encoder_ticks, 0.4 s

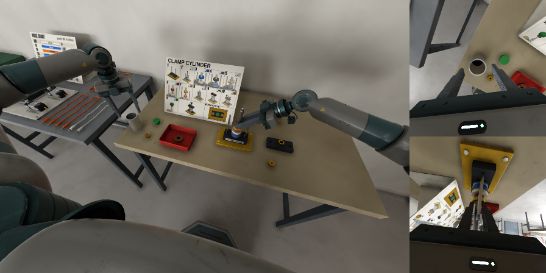R joints 74 39 -81 103 -76 50 -37, 602 -7 116, 1 75 -67, -100 1 -1, 24. L joints 90 75 -89 100 -90 90 -117, 536 528 118, 0 -1 -100, 61 -79 1, 80. Torso joints 724. Base. Head 16 51. Camera 128 22 583, 60 17 -78, 27 -96 0
2889,2492,1131,3215,1179,2614,1632,24,3066,2897,1031,3188,1025,3070,717,80,724,0,0,2048,2226,2629

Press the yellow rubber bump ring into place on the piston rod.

2895,2493,1130,3221,1174,2617,1643,64,3067,2898,1031,3189,1026,3071,718,80,724,0,0,2048,2225,2629
